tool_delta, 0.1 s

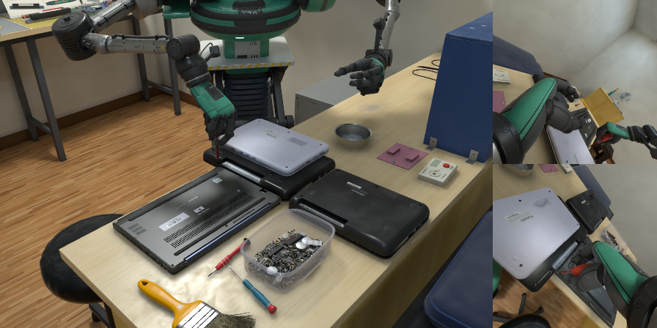R -81 485 935, -16 99 4, 84 16 -51, 9, tips 17 33 124, 24 59 126, 6 56 125, -10 43 56, -22 42 51. L 239 377 1042, -89 2 -46, -46 3 89, 42, tips 15 -18 124, 23 -75 126, 6 -75 125, -10 -40 66, -21 -39 60. Base. Camera 584, -1 51 86, 100 2 0

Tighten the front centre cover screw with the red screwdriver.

R502501502496491447491t501517494i498490496m500496498r500500500l500500500 L500500500500500500501t500500500i500500500m500500500r500500500l500500500
